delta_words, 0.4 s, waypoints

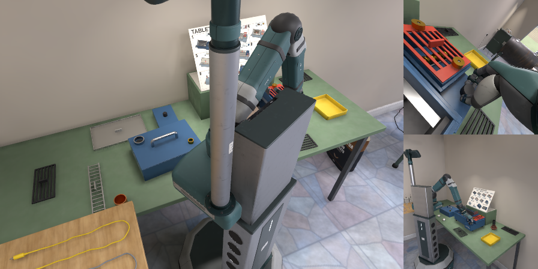R 433 854 1038, -8 99 15, 83 -2 55, 24, tips 16 26 124, 25 65 124, 6 66 123. Base. Camera 960, -2 69 72, 100 3 0

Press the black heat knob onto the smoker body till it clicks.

R left 1 up 3 near 1 tipnear 1 close 14t503534486i496483495m500486495 B500500500
